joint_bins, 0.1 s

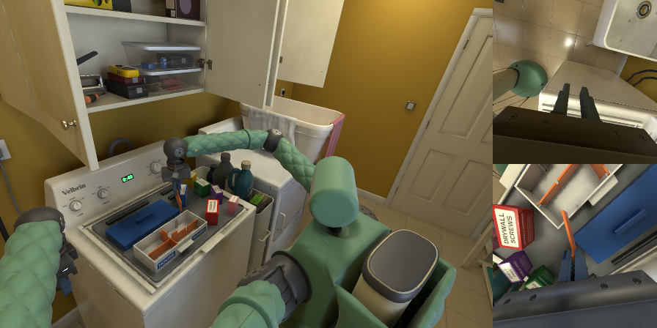R joints 105 8 -86 95 -75 94 -78, 655 223 141, 1 0 -100, 24 97 0, 3. L joints 40 124 -36 123 116 -84 -64, 415 656 148, 0 0 -100, 96 28 0, 20. Torso joints 544. Base. Camera -169 602 785, 64 -60 -48, -64 -76 10

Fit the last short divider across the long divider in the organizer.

127 127 130 132 128 128 119 0 128 128 128 128 128 128 128 47 128 128 128 128
